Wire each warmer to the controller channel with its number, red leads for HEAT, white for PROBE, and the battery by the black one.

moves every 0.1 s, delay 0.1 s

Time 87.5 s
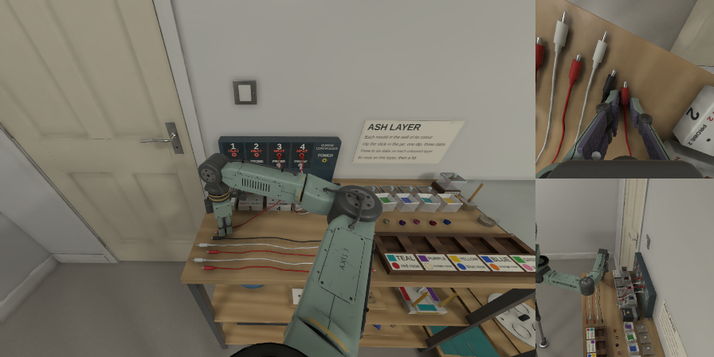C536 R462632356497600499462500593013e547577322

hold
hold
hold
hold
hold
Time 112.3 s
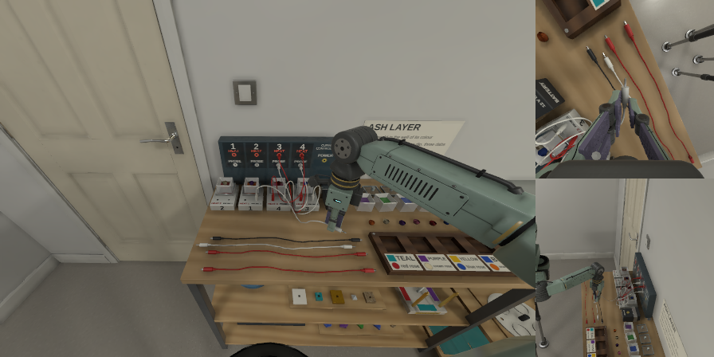C536 R543602340502600499457500410011e582549263

R465478528501470501500
R465482528501471501500e485497539
R464484529501470500500e482496540
R464487529502470499500e481499540
R464489529502471500500e480502538
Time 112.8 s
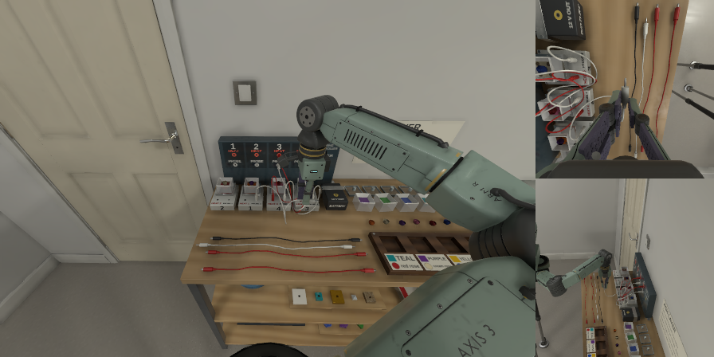C536 R525592356502600501511501401011e574548284

R463491530501470500500e477502538
R464493530501470499500e474502537
R462494531502470499500e472503537
R462496531502470499500e471504534
R463498531502471499500e469504532
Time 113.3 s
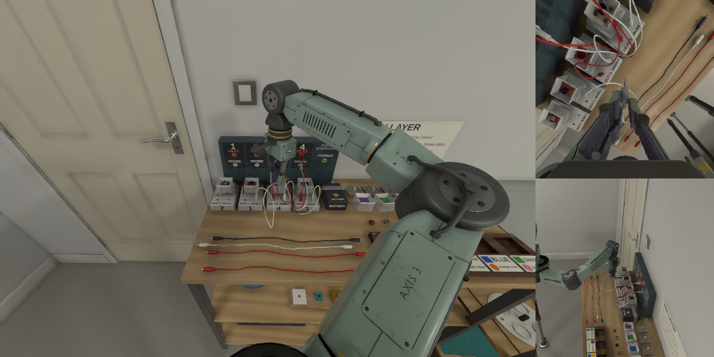C536 R505587371501600504561502421011e560549304

R462500532502470499500e466505532
R463502532502471499500e465504529
R463504532502471499500e463501526
R462507533502471499500e461503524
R463510534503472498500e460507523
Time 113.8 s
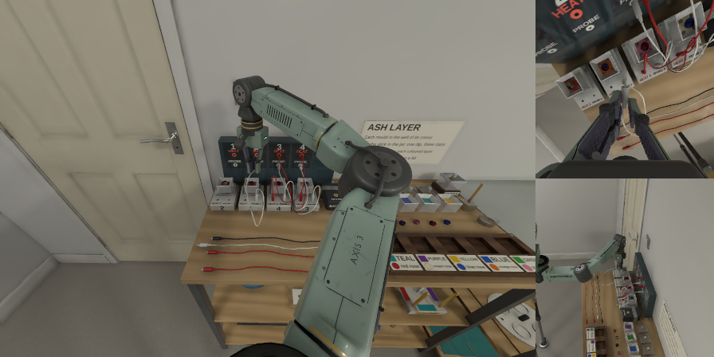C536 R483588390501600506595501468011e540551320

R462515535503473498500e458510522
R464520535502477499500
R471525531502486499500
R478529526502495500500
R486527519
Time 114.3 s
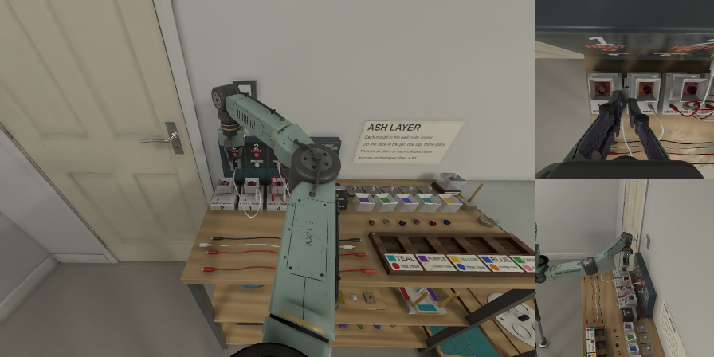C536 R467598405500600508600499501011e518558330

R494521512
R499512505
hold
hold
hold
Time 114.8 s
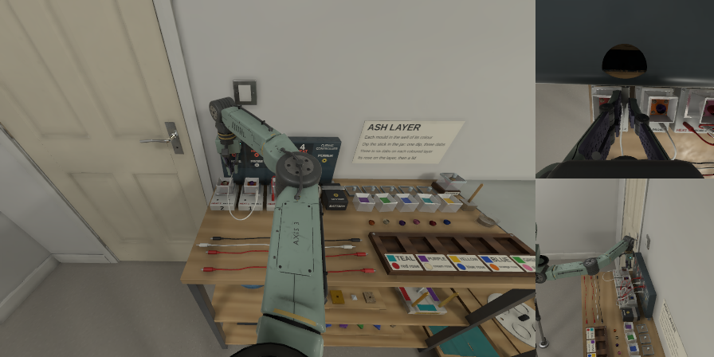C536 R464605409500600510600500500011e516561331

hold
hold
hold
R500500503
R501500505
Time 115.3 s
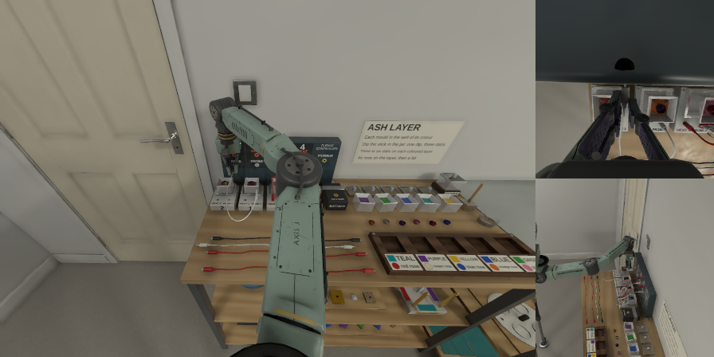C536 R464605409500600510600500500011e516561332

R500501505
R500500504
R500500504
R501500505
R500500507
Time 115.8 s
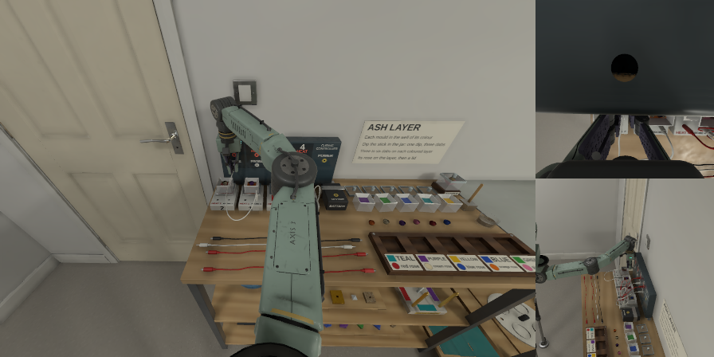C536 R465605412500600509600500500011e513562332

R500499510
R500499510
R501499510
R501500510
R500500509
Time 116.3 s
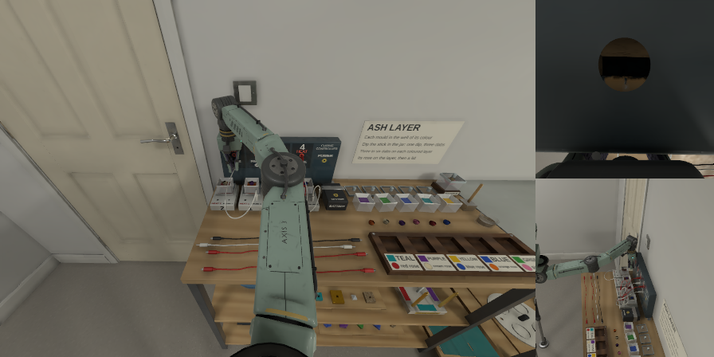C536 R465605415500600507600500500011e507562333

R500500507
hold
R501500504503500500500
R501500501
R500500500
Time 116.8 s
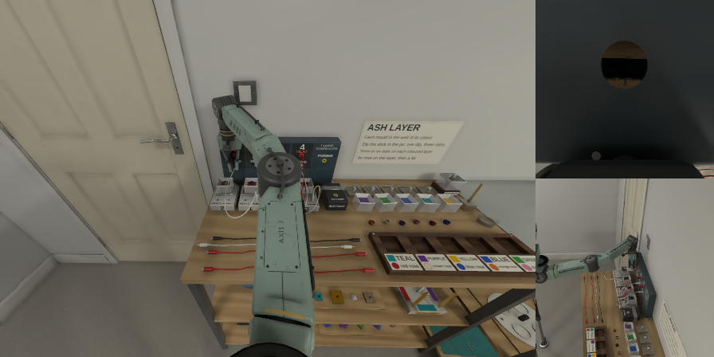C536 R465605415500600509600500500011e508562333

R500500499
hold
hold
R500500499500500500510
R500500499500500500509
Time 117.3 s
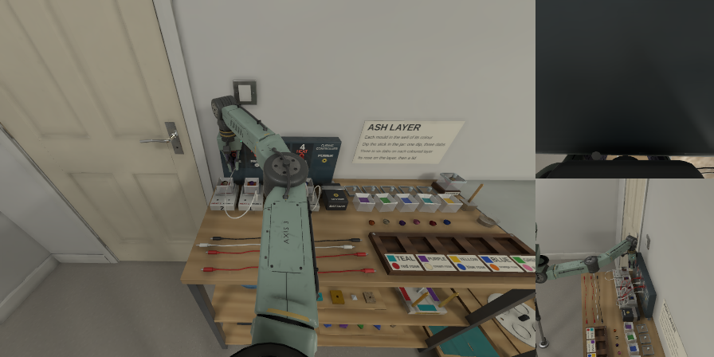C536 R465605415500600510600500500011e509562333

hold
hold
R500500500
hold
hold
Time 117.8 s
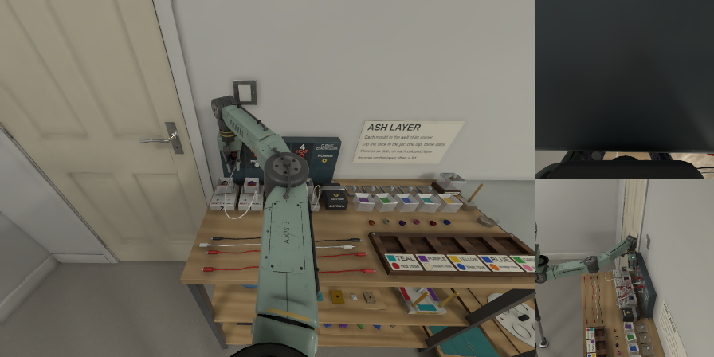C536 R465605415500600510600500500020e510562333

hold
R500485497500500500497e498489498
R501469493500500500497e499481495
R503455484500500500497e507476492
R507453475e518475490
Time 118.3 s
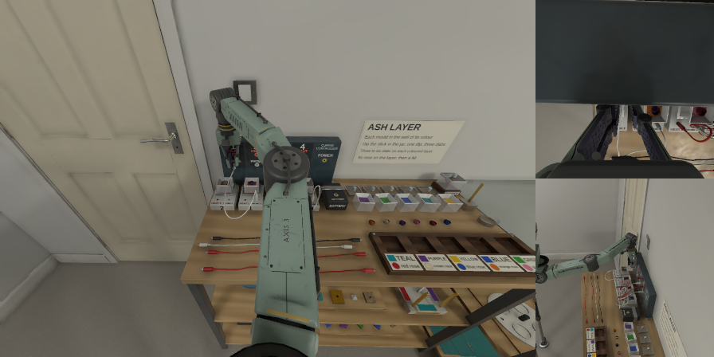C536 R465594411500600510600500500017e511556331

R514458465499501500500e533477486
R522466457499504500500e546480482
R530477454499510501500e553484478
R534486455498516501500e552489475
R538493457497520502500e550493473
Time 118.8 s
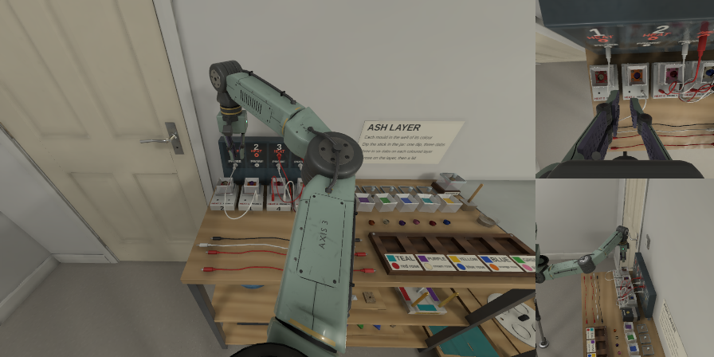C536 R477578390501600510599500487017e534546321

R541497458498521502500e549494470
R544501460498522501500e547497467
R546504462497523501500e544498465
R547506465497523502500e542500463
R549508466498523501500e540502460
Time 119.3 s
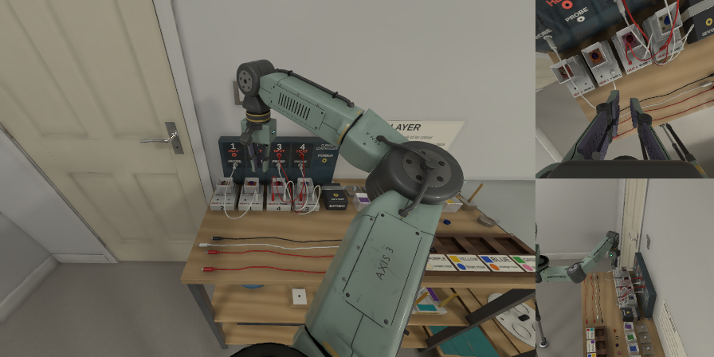C536 R500579370501600507587502450017e558544303

R549509467498522501500e537504459
R549511469498521501500e533505458
R551512470498522501500e531506456
R551514471498522501500e527507456
R550515473499521500500e523507456
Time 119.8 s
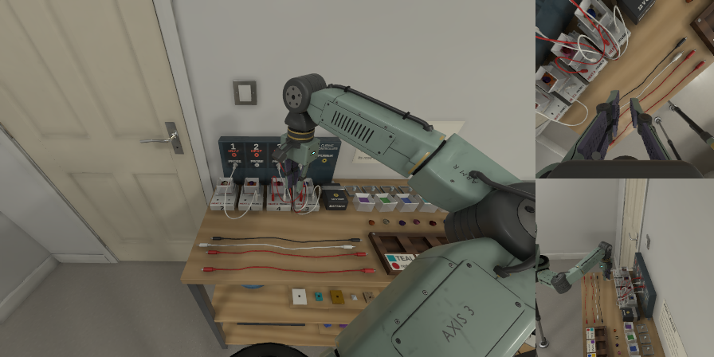C536 R525584353502600505561503421017e575547280

R551516474499521500500e521509456
R551517476499520500500e518511458
R551520477499519500500e515512460
R551523478499519500500e512513461
R549525479499519500500e509512464
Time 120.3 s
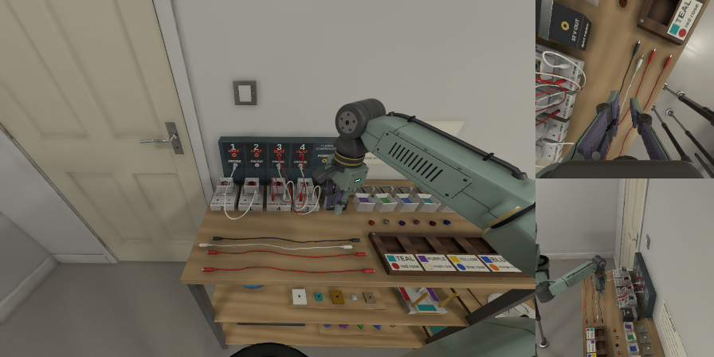C536 R555596339502600503525502403017e585553258

R547529480499519500500
R544533483499518499500
R537537486499515499500
R527536491499510499500e504515486
R516531495499505499500e503512491
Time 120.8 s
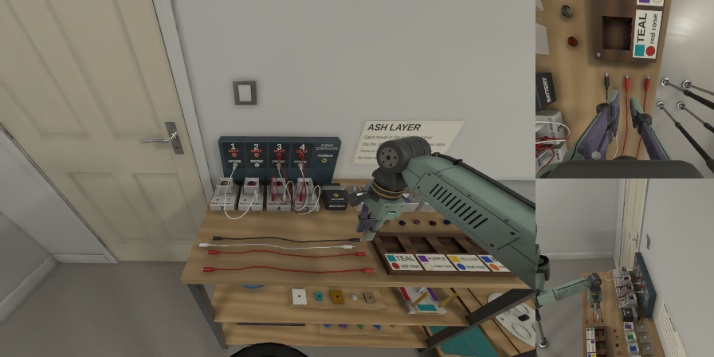C536 R574614332503600500499500400017e588561244

R507523497e502509496
R501512499500500500500
hold
hold
hold
R495506501
